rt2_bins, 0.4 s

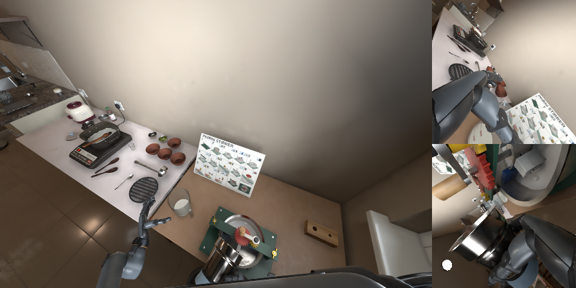R 170 -17 192, 25 73 64, 55 44 -71, 89, tips 16 -10 122, 28 96 125, 6 94 125, -17 92 121. L 410 240 185, 68 -73 -4, -73 -68 2, 96, tips 17 26 116, 30 -119 116, 6 -120 117, -19 -119 114. Base. Head -4 46. Camera 131 -6 894, 69 -5 -72, -7 -100 0

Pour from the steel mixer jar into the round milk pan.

0 125 132 127 87 88 132 60 128 128 128 128 128 128 128 128 128 128 128 128 128 128 128 128 128 128 0 128 128 128 128 128 128 128 128 128 128 128 128 128 128 128 128 128
